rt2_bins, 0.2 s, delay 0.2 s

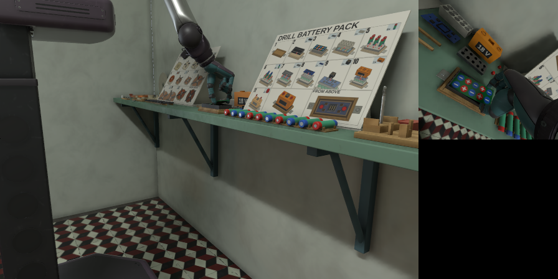R 512 -13 844, 0 -10 -100, 100 -1 1, 26, tips 15 19 124, 15 75 125, 6 46 63, -10 43 56, -22 42 51. Base. Camera -60 -867 907, 51 84 -19, 85 -52 0

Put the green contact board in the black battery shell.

0 128 128 128 128 128 128 226 129 125 129 127 131 129 128 128 128 128 128 128 128 128 128 128 128 128
